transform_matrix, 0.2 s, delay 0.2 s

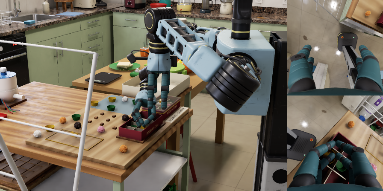R 389 -85 72, 4 70 -71, 93 24 29, 0, tips 18 -6 131, 19 8 131, -19 8 131, -19 -8 131. L 302 279 313, 0 0 -100, 0 -100 0, 112, tips 19 66 131, 19 -66 131, -19 -66 131, -19 66 131. Base. Camera 223 1393 708, 10 -94 -33, -99 -11 0
right matrix: -0.377 0.925 0.038 0.389 0.669 0.244 0.702 -0.085 0.640 0.290 -0.711 0.072; gripper: 0.000; thumb: 0.018 -0.006 0.131; index: 0.019 0.008 0.131; middle: -0.019 0.008 0.131; ring: -0.019 -0.008 0.131
left matrix: 1.000 0.000 -0.002 0.302 0.000 -1.000 -0.001 0.279 -0.002 0.001 -1.000 0.313; gripper: 0.112; thumb: 0.019 0.066 0.131; index: 0.019 -0.066 0.131; middle: -0.019 -0.066 0.131; ring: -0.019 0.066 0.131
base: 0.000 0.000 0.000

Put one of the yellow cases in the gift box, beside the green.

right matrix: -0.377 0.925 0.038 0.387 0.671 0.244 0.701 -0.085 0.639 0.290 -0.713 0.068; thumb: 0.018 -0.004 0.131; index: 0.019 0.005 0.130; middle: -0.019 0.006 0.131; ring: -0.019 -0.006 0.131
left matrix: 1.000 0.000 -0.001 0.302 0.000 -1.000 -0.001 0.279 -0.001 0.001 -1.000 0.313
